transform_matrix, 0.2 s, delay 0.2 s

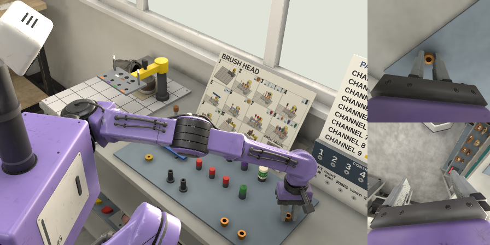R 379 -188 334, 0 0 -100, 0 100 0, 94. L 642 336 32, 1 0 -100, -98 -20 -1, 22. Base. Camera 495 -511 1001, -16 77 -61, 98 21 0
right matrix: -1.000 -0.001 0.001 0.379 -0.001 1.000 0.000 -0.188 -0.001 0.000 -1.000 0.334; gripper: 0.094
left matrix: 0.203 -0.979 0.006 0.642 -0.979 -0.203 0.003 0.336 -0.002 -0.006 -1.000 0.032; gripper: 0.022
base: 0.000 0.000 0.000

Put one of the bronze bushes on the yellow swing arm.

right matrix: -1.000 -0.002 0.001 0.379 -0.002 1.000 0.001 -0.188 -0.001 0.001 -1.000 0.334
left matrix: 0.203 -0.979 0.006 0.636 -0.979 -0.203 0.003 0.333 -0.002 -0.007 -1.000 0.078; gripper: 0.000
